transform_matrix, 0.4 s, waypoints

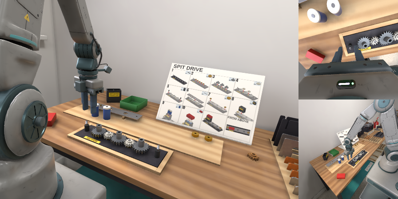R 413 151 948, 1 0 -100, -15 -99 0, 37. Base. Camera -69 -311 1220, 87 38 -32, 43 -90 9
matrix: 0.988 -0.152 0.012 0.413 -0.152 -0.988 -0.001 0.151 0.012 -0.001 -1.000 0.948; gripper: 0.037
base: 0.000 0.000 0.000

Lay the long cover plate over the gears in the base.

matrix: 0.856 -0.517 0.009 0.466 -0.517 -0.856 -0.005 0.162 0.010 0.000 -1.000 0.967; gripper: 0.043
